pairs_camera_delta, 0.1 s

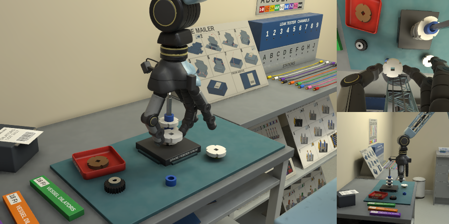R 8 46 869, -2 92 38, 75 -23 61, 48, tips 0 -37 175, 30 104 172, 0 34 178, -30 106 171. Camera 505, 2 -92 -38

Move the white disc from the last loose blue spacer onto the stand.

position x=-1 y=-50 z=+21 rotation rx=-0.2 ry=+0.1 rz=-0.2 grip=-15 thumb thumb_x=+0 thumb_y=+16 thumb_z=-4 index index_x=+0 index_y=-5 index_z=+3 middle middle_x=+0 middle_y=-24 middle_z=-7 ring ring_x=+0 ring_y=-4 ring_z=+2
